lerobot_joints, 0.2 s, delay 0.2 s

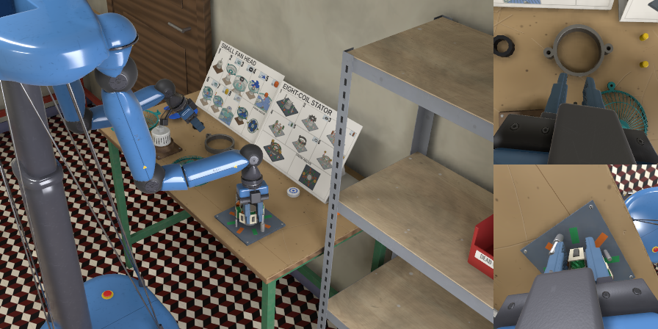R joints 22 3 97 -10 -101 90, 415 -391 62, -7 -15 -99, -92 40 0, 30. L joints -12 0 104 0 -71 0, 550 121 117, 54 -11 -83, -20 -98 0, 26. Torso joints 758. Base. Camera -590 -1649 1403, 50 65 -57, 79 -61 0
{"right_j1.pos": 21.9, "right_j2.pos": 3.4, "right_j3.pos": 96.7, "right_j4.pos": -9.9, "right_j5.pos": -100.5, "right_j6.pos": 89.6, "right_grip.pos": 32, "left_j1.pos": -11.5, "left_j2.pos": 0.4, "left_j3.pos": 104.0, "left_j4.pos": -0.2, "left_j5.pos": -71.0, "left_j6.pos": 0.2, "left_grip.pos": 28, "t1.pos": 758.2, "forward.pos": 0.0, "left.pos": 0.0, "turn_left.pos": 0.0}

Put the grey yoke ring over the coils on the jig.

{"right_j1.pos": 21.9, "right_j2.pos": 3.7, "right_j3.pos": 99.1, "right_j4.pos": -10.0, "right_j5.pos": -102.9, "right_j6.pos": 89.1, "right_grip.pos": 28, "left_j1.pos": -10.8, "left_j2.pos": 1.0, "left_j3.pos": 103.1, "left_j4.pos": 1.1, "left_j5.pos": -70.7, "left_j6.pos": -2.2, "left_grip.pos": 34, "t1.pos": 758.2, "forward.pos": 0.0, "left.pos": 0.2, "turn_left.pos": 0.0}
